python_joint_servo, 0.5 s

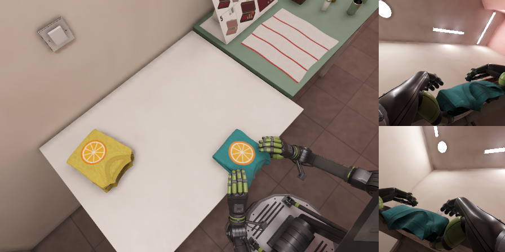R joints -6 3 -5 68 146 -71 -142, 411 -57 5, 70 71 -10, 7 7 100, 72, tips 15 4 125, 21 90 125, 4 90 125, -12 91 122, -28 92 108. L joints 6 28 -51 70 21 68 8, 406 77 5, 71 -70 -10, -8 6 -99, 71, tips 15 -4 124, 21 -90 125, 4 -90 125, -13 -90 122, -28 -92 108. Torso joints 433. Base. Camera 367 337 942, 33 -26 -91, -70 -72 -4
right.servo_j([-0.098, 0.044, -0.090, 1.190, 2.546, -1.236, -2.477])
right.gripper.move(0.072)
right.move_thumb(0.015, 0.004, 0.125)
right.move_index(0.021, 0.090, 0.125)
right.move_middle(0.004, 0.090, 0.125)
right.move_ring(-0.012, 0.091, 0.122)
right.move_little(-0.028, 0.092, 0.108)
left.servo_j([0.106, 0.497, -0.897, 1.216, 0.360, 1.181, 0.135])
left.gripper.move(0.071)
left.move_thumb(0.015, -0.004, 0.124)
left.move_index(0.021, -0.090, 0.125)
left.move_middle(0.004, -0.090, 0.125)
left.move_ring(-0.013, -0.090, 0.122)
left.move_little(-0.028, -0.092, 0.108)
torso.move(0.433)
base.move(0.000, 0.000, 0.000)

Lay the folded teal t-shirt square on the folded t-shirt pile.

right.servo_j([-0.112, 0.036, -0.091, 1.201, 2.540, -1.234, -2.483])
right.move_thumb(0.015, 0.003, 0.125)
right.move_middle(0.004, 0.091, 0.125)
right.move_ring(-0.013, 0.090, 0.122)
right.move_little(-0.028, 0.091, 0.109)
left.servo_j([0.093, 0.497, -0.897, 1.233, 0.358, 1.174, 0.123])
left.move_index(0.021, -0.089, 0.125)
left.move_middle(0.004, -0.089, 0.125)
left.move_little(-0.027, -0.091, 0.108)
